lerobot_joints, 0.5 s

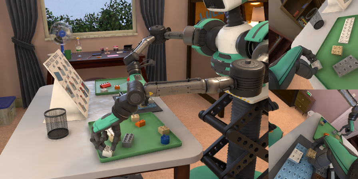R joints 108 53 -109 103 124 -49 -57, 481 -107 35, -1 3 -100, 0 100 3, 25, tips 15 27 124, 24 67 125, 6 67 124, -10 43 56, -22 42 51. L joints 90 37 -79 54 89 -51 -16, 721 244 37, 0 0 -100, -87 49 0, 18, tips 14 -29 124, 24 -62 125, 6 -62 124, -10 -43 56, -22 -42 51. Torso joints 173. Base. Camera 831 967 459, -26 -92 -30, -96 29 -4
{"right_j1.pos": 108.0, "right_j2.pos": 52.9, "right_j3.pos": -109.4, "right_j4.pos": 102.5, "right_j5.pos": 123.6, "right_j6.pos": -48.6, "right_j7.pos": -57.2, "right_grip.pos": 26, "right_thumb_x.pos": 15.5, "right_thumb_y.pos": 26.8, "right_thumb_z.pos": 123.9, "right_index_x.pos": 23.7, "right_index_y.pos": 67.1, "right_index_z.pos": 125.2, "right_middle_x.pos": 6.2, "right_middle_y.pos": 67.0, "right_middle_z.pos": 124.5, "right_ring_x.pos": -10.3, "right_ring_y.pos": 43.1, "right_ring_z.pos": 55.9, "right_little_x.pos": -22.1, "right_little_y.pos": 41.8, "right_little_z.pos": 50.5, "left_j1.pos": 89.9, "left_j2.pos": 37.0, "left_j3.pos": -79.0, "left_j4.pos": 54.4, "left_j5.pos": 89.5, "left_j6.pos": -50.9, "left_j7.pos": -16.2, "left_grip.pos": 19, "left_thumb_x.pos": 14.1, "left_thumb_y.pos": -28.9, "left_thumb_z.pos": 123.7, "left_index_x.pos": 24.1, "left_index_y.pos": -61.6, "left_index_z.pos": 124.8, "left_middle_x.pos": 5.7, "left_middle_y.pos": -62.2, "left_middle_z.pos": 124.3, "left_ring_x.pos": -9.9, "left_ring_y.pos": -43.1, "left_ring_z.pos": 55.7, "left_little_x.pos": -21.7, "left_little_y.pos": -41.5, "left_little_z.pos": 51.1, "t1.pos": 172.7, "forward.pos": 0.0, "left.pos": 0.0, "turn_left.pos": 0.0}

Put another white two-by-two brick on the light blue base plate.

{"right_j1.pos": 108.8, "right_j2.pos": 52.7, "right_j3.pos": -110.1, "right_j4.pos": 102.6, "right_j5.pos": 124.0, "right_j6.pos": -48.9, "right_j7.pos": -57.1, "right_grip.pos": 11, "right_thumb_x.pos": 16.6, "right_thumb_y.pos": 44.3, "right_thumb_z.pos": 118.8, "right_index_x.pos": 22.6, "right_index_y.pos": 58.9, "right_index_z.pos": 123.0, "right_middle_x.pos": 5.5, "right_middle_y.pos": 58.6, "right_middle_z.pos": 121.7, "right_ring_x.pos": -10.6, "right_ring_y.pos": 42.5, "right_ring_z.pos": 55.8, "right_little_x.pos": -21.5, "right_little_y.pos": 41.4, "right_little_z.pos": 50.8, "left_j1.pos": 90.1, "left_j2.pos": 37.1, "left_j3.pos": -79.0, "left_j4.pos": 54.7, "left_j5.pos": 89.3, "left_j6.pos": -51.0, "left_j7.pos": -15.9, "left_grip.pos": 3, "left_thumb_x.pos": 22.2, "left_thumb_y.pos": -67.0, "left_thumb_z.pos": 105.7, "left_index_x.pos": 20.9, "left_index_y.pos": -43.5, "left_index_z.pos": 117.7, "left_middle_x.pos": 5.0, "left_middle_y.pos": -46.1, "left_middle_z.pos": 116.4, "left_ring_x.pos": -10.0, "left_ring_y.pos": -43.0, "left_ring_z.pos": 55.6, "left_little_x.pos": -21.0, "left_little_y.pos": -40.7, "left_little_z.pos": 51.8, "t1.pos": 171.0, "forward.pos": 0.1, "left.pos": 0.0, "turn_left.pos": 0.0}
